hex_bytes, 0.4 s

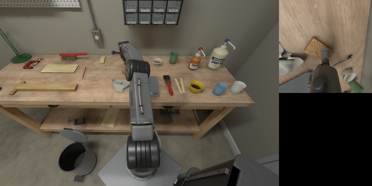R -123 556 820, -9 93 36, 5 -36 93, 40. Base. Camera 1516, 0 75 66, 100 0 0

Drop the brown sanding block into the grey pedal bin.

7D17BE82F8927E07D5000800800800
